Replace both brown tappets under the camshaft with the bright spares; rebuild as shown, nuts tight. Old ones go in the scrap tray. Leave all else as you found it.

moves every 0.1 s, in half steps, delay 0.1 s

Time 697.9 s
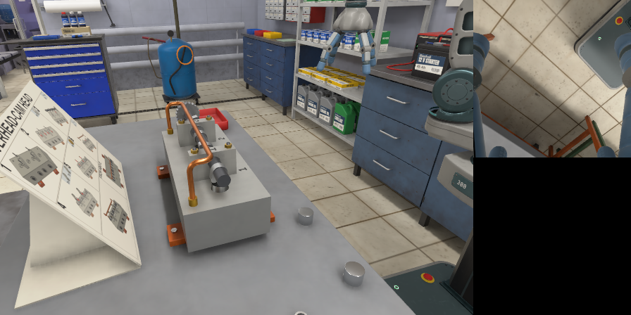C528 R585546490500600500528500404160t500407658i593500658m500593658r407500658e644489452

hold
B500500496
B500500486
B500500471
R502500502 B500500457
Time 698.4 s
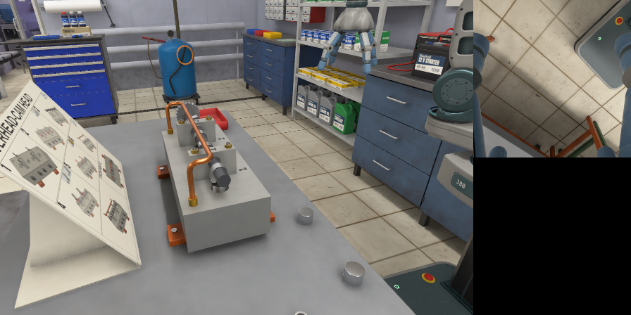C528 R587545492500600500525500403160t500407658i593500658m500593658r407500658e644489452

B500500445
B500500437
B500500432
B500500429
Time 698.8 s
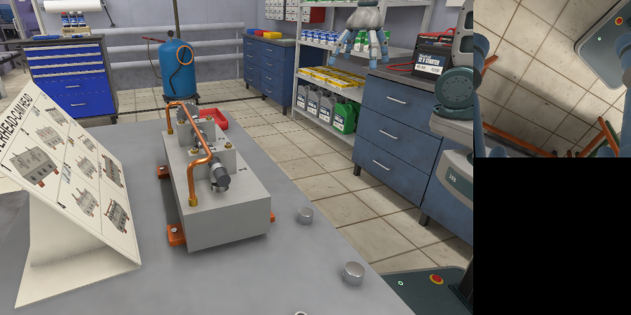C528 R600545506500600500510500401160t500407658i593500658m500593658r407500658e651489458

B500500428
R502500501 B500500430
B500500436
R500500500 B500500445
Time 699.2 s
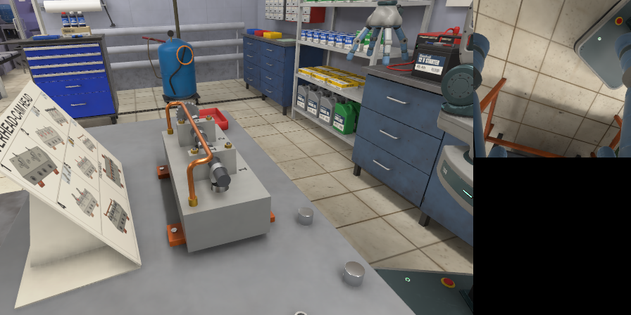C528 R625546523500600500486500401160t500407658i593500658m500593658r407500658e661489464

B500500456
R497498499 B500500468
R497498499 B500500482
B502500495
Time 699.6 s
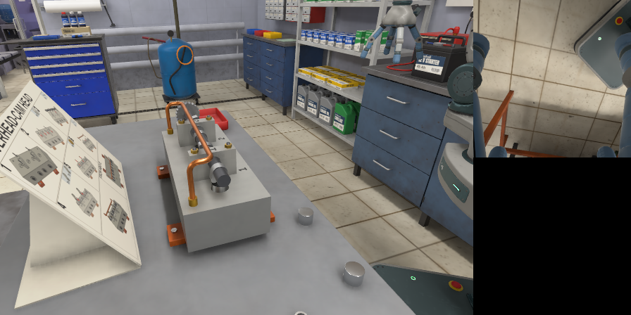C528 R639546529500600500474500404160t500407658i593500658m500593658r407500658e668489466

R496498498 B509500504
B520500509
R496500500 B531500513
B542501517
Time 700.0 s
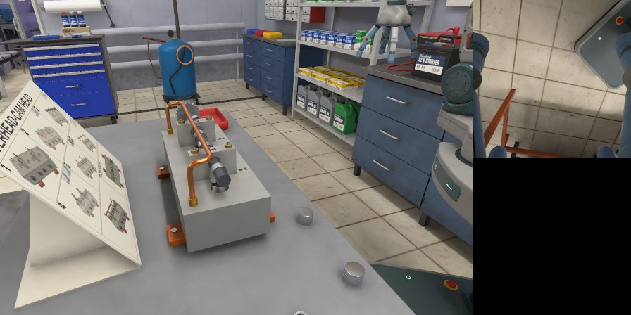C528 R631545530500600500475500403160t500407658i593500658m500593658r407500658e664489467

B550501520
B556501521
R497500499 B561501523
B564502524
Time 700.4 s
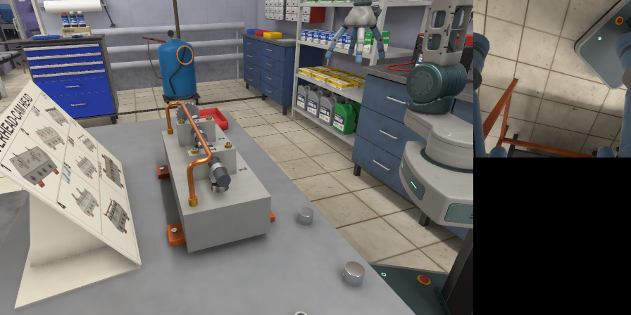C528 R602546532500600500481500402160t500407658i593500658m500593658r407500658e640489471

B563502524
B560501522
B555501519
B548501518
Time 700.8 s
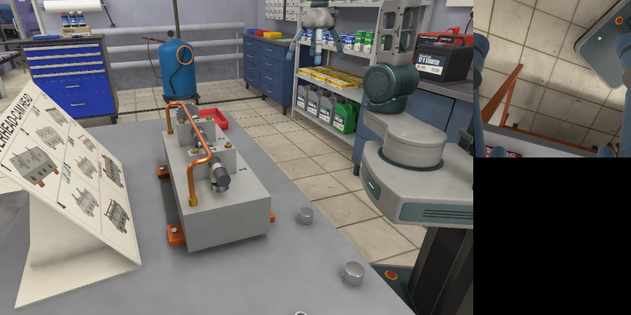C528 R566546532500600500488500401160t500407658i593500658m500593658r407500658e609489474

B540501515
R504498500 B530500510
B518500506
R504500500
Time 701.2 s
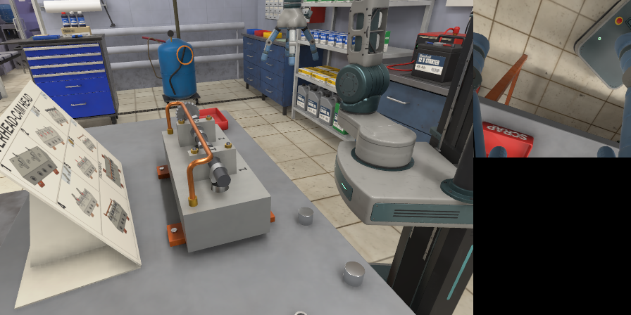C528 R546545532500600500492500400160t500407658i593500658m500593658r407500658e588489475

hold
hold
hold
hold
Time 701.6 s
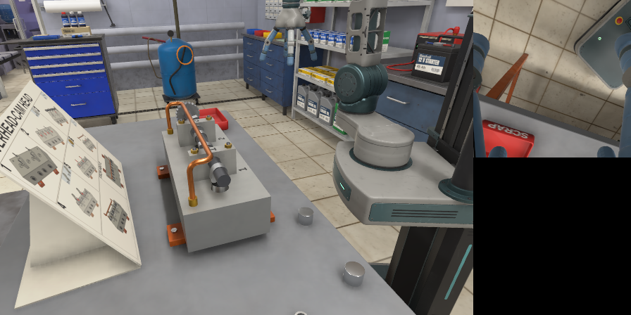C528 R545546531500600500493500400160t500407658i593500658m500593658r407500658e587489475

hold
E503503
E520520
E544546
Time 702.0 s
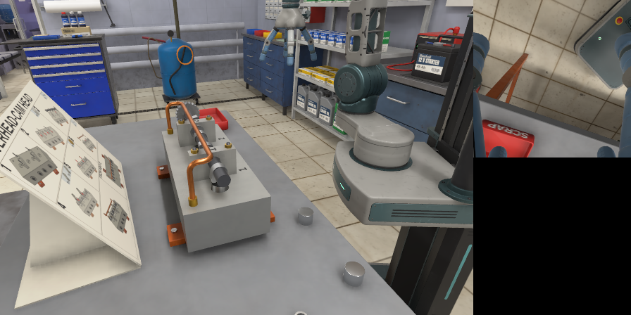C528 R545546531500600500493500400160t500407658i593500658m500593658r407500658e587489475

E564566
E564566
E544545
hold
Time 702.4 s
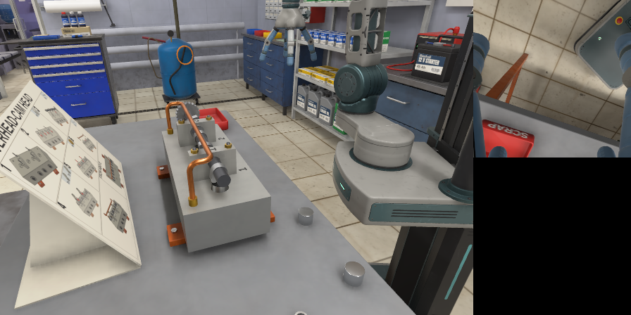C528 R545546531500600500493500400160t500407658i593500658m500593658r407500658e587489475

hold
hold
hold
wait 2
R486500473t500506500i494500500m500494500r506500500e514500499
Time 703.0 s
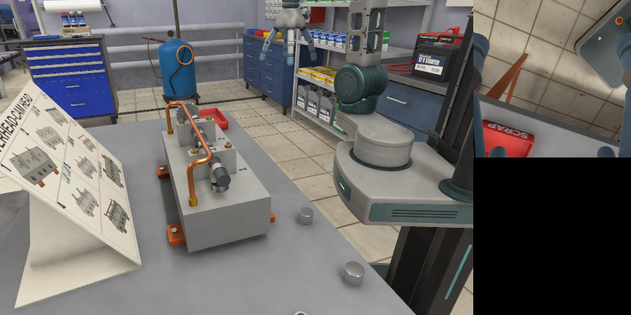C528 R545546531500600500493500400160t500407658i593500658m500593658r407500658e587489475

R471502446t500512500i488500500m500488500r512500500e535502512
R459504420t500511500m500489500e537504520
R454510405t500511499i489500499m500489499r511500499e527504512
R446514393t500511500i489500500m500489500r511500500e512504501
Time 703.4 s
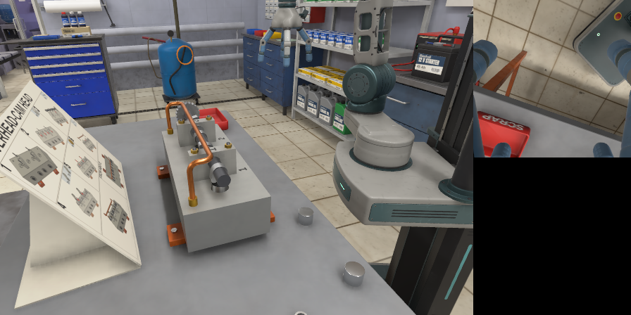C528 R540545522501600501492501400147t500417658i583500658m500583658r417500658e592490477

R445514391t500511500i489500500m500489500r511500500e500504494
R445512391498504502500t500512500i488500500m500489500r512500500e491504488
R446512393496508502500t500511500i489500500m500489500r511500500
R445512391498510500500t500512500i489500500m500489500r511500500
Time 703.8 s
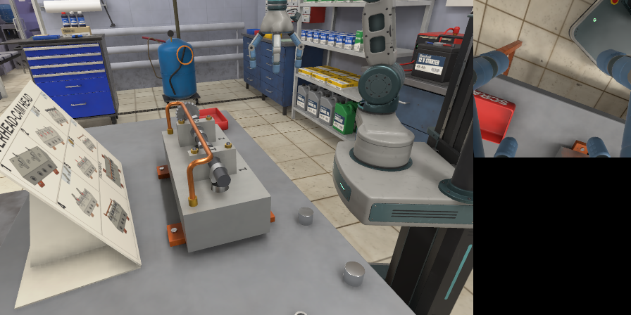C528 R529546499501600501491501400121t500431658i571500658m500571658r429500658e592491477

R443510391498510500500t500512500i489500500m500489500r511500500
R444508393498510502500t500512500i489500500m500489500r511500500
R444506393498510502500t500512500i488500500m500489500r512500500
R444504393498512500500t500512500i488500500m500488500r512500500
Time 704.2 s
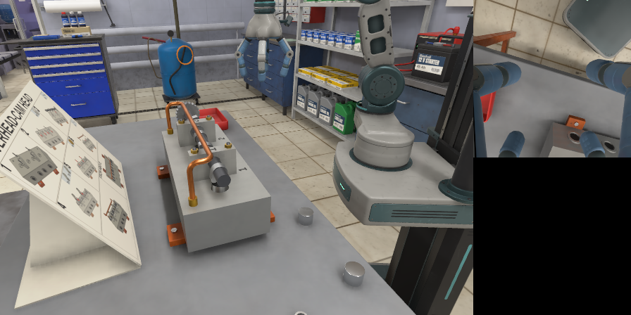C528 R517548477500600501484501401093t500446658i558500658m500558658r442500658e585492473

R444502395498512500500t500512500i488500500m500488500r512500500
R442502395500510500500t500512500i488500500m500487500r512500500
R444502395500510502500t500513500i487500500m500487500r513500500
R444500395498512502500t500511500i487500500m500487500r513500500
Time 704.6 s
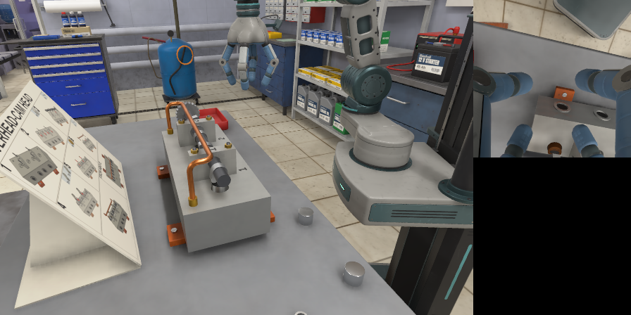C528 R505548454501600500475501403064t500461658i544500658m500544658r456500658e573492469

R444500395498512500500t500506500i488500500m500487500r512500500
R442500395500510500500t500504499i494500498m500494498r506500498
R442500395500510500500t500514494i480500491m500480491r520500491
R444498395500512502500t500504499i494500498m500494498r506500498
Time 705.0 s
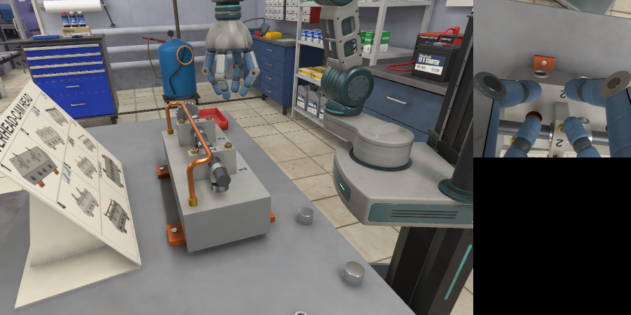C528 R493549432501600500467500406039t500472658i530500658m500530658r470500658e558492460

R444498395500512502500t500509496i485500494m500484494r515500494
R446498399498510502500t500493503i507500504m500507504r493500504
R451498409498510500500m500508504
R460498426500508500500
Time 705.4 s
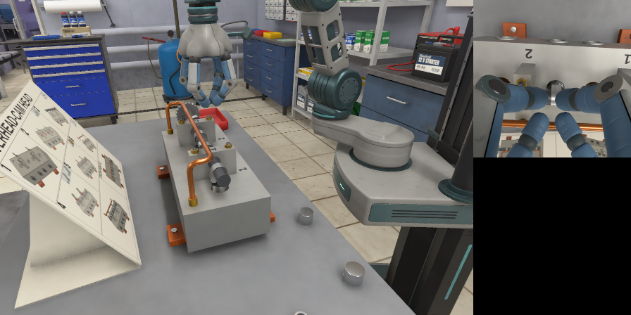C528 R482549410500600500459500409018t500480654i518500653m500517653r482500653e543495446

R471500446500504502500t500497501
R484500475498502502500i502500501r498500501
R496500492
hold
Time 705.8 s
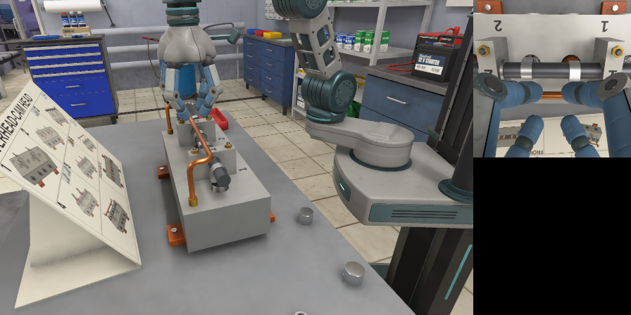C528 R475549399500600501455501411035t500473657i527500657m500527657r473500657e535498436

hold
hold
hold
R500516502
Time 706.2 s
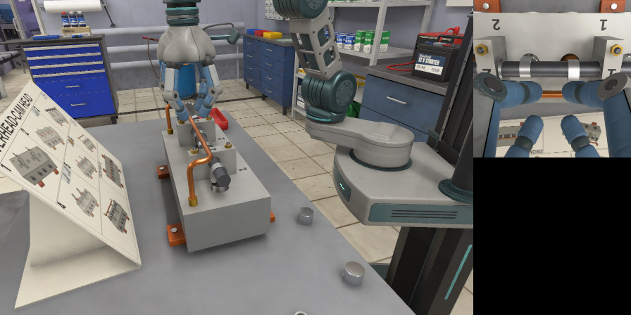C528 R475549398500600500455500411035t500473657i527500657m500527657r473500657e535498436

R498532504
R498534506e495510512
R500526504e491516513
R502514502500500500500e491508511
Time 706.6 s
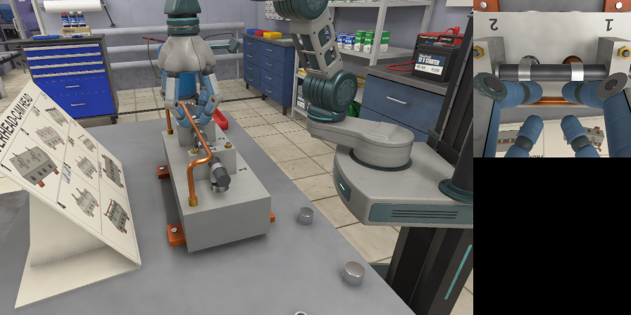C528 R475554399500600500455500411035t500473657i527500657m500527657r473500657e535498437

Re494502506
hold
Rt500505500i495500500m500495500r505500500
hold
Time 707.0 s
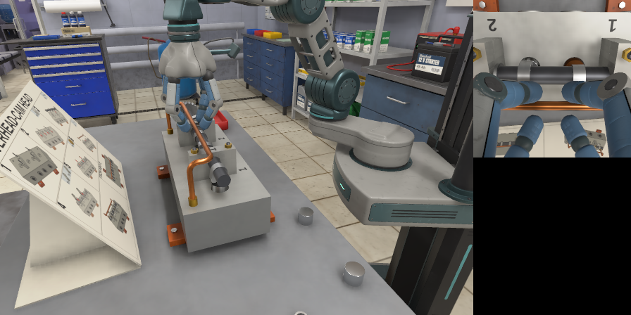C528 R475555399500600500455500411035t500473657i527500657m500527657r473500657e534500439

Rt500505500i495500500m500495500r505500500
Rt500505500i495500500m500495500r505500500
Rt500505500i495500500m500495500r505500500
Rt500505500i495500500m500495500r505500500
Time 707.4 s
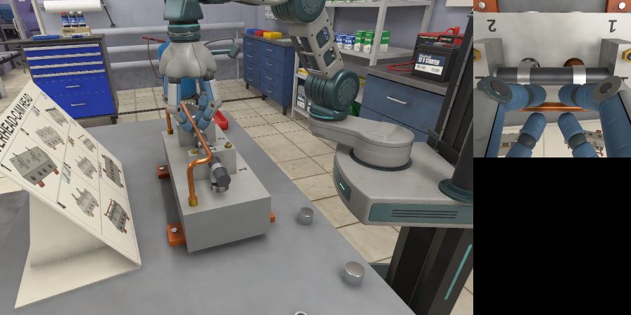C528 R475556399500600500455500411024t500479657i522500657m500522657r478500657e534500439

Rt500505500i495500500m500495500r505500500
Rt500503500i495500500m500499500r505500500
Rt500501499i499500499m500498499r502500499
Rt500513493i481500489m500479489r520500489
Rt500525484i465500474m500462473r537500473
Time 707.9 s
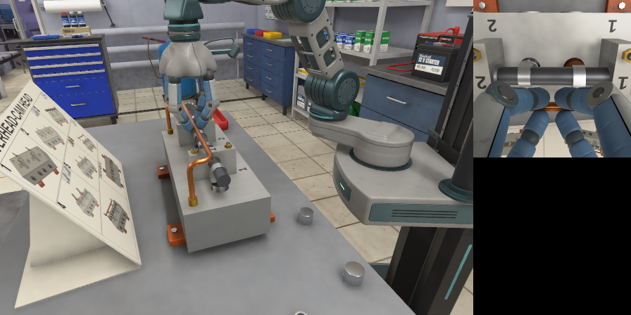C528 R475555399500600500455500411016t500483658i517500658m500519658r482500658e534500439

Rt500531477i456500462m500455461r545500460
Rt500526481i462500467m500462467r538500467
Ri461500466m500461466r539500466
Rt500527480i460500465m500460465r540500465
Rm500460464r540500464
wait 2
R500486500
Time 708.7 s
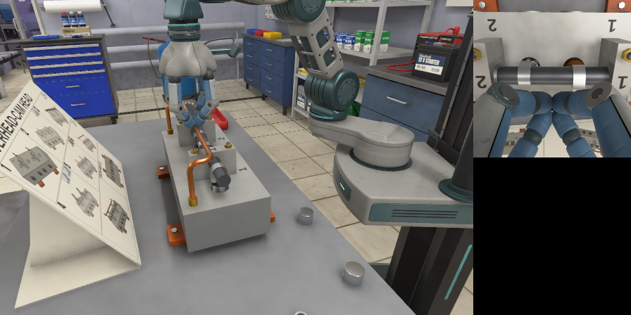C528 R475555399500600500455500411005t500488655i512500655m500512655r488500655e534499439

R498470500
R498460500
R498464498
R488474495
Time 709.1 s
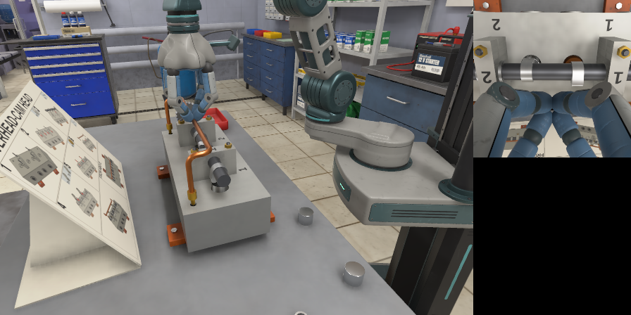C528 R475551399500600500455500411005t500488655i512500655m500512655r488500655e535496437

R476488493
R463504488
R457512487
R465524488
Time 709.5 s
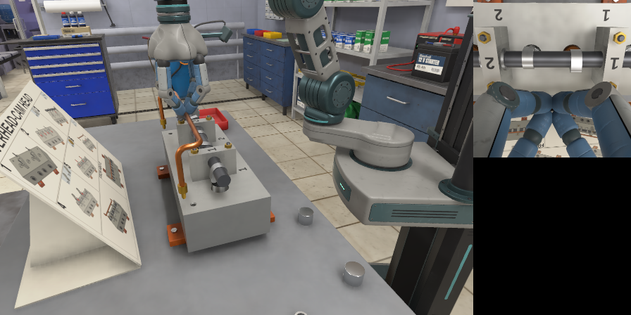C528 R470548398500600500455500411005t500488655i512500655m500512655r488500655e531498433

R480538493
R490554499502502498500
R496568500504500492500e493490486
R500576500504500492500e489494487
